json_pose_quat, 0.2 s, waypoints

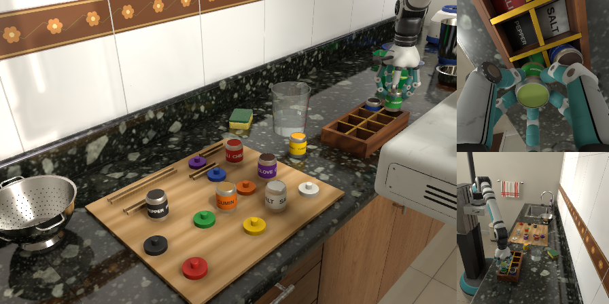R 465 -530 968, 1 0 -100, 30 -95 0, 42, tips 0 -29 146, 28 -9 146, 17 24 146, -17 23 147, -28 -9 146. Base. Camera -30 664 1463, 63 -60 -50, -70 -71 -3
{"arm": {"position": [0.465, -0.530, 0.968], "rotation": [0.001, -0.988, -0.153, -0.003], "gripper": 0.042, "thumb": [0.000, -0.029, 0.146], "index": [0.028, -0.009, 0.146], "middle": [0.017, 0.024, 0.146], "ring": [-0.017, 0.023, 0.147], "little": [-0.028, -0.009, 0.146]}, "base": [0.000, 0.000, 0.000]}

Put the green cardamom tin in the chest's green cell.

{"arm": {"position": [0.464, -0.528, 0.953], "gripper": 0.027, "thumb": [0.000, -0.022, 0.144], "index": [0.019, -0.005, 0.143], "middle": [0.012, 0.016, 0.143], "ring": [-0.011, 0.014, 0.142], "little": [-0.020, -0.007, 0.144]}}
